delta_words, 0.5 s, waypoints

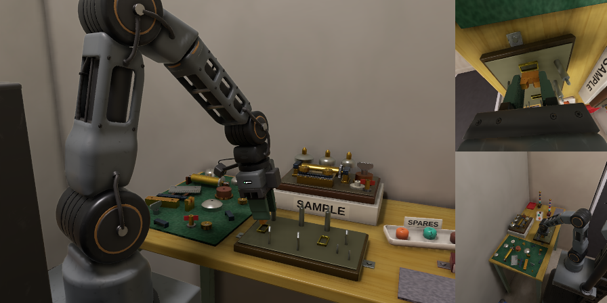R 79 331 754, 21 98 -1, 43 -9 90, 29. Base. Camera 1261, 0 25 97, 100 1 0

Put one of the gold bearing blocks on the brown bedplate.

R left 1 down 12 tipaway 0 close 6 B500500499
